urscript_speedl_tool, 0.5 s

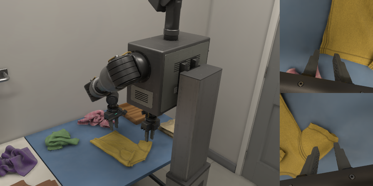R 90 910 1357, -3 100 -3, 74 4 67, 32. L -127 910 1467, 4 100 3, -69 5 -72, 30. Base. Camera 1755, 2 41 91, 100 -4 0

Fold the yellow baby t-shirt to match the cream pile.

speedl(in_tool([0.004, 0.012, 0.036, -0.06, 0.01, -0.10]), a=5) # right
rq_move(180) # right
speedl(in_tool([0.003, -0.010, 0.037, -0.07, -0.02, 0.00]), a=5) # left
rq_move(186) # left
set_base([0.000, 0.000, 0.000])
